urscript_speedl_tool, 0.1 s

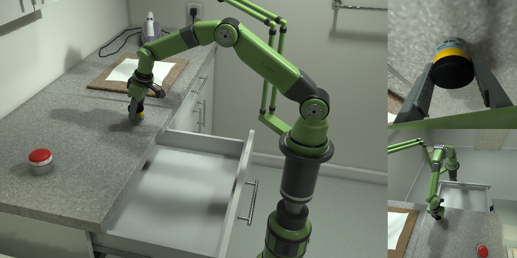R -204 658 1120, -26 96 8, -29 0 -96, 53. Camera 844, 0 54 84, 100 0 0

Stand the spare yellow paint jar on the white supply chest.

speedl(in_tool([0.009, 0.000, 0.021, 0.00, 0.00, 0.00]), a=5)
rq_move(148)
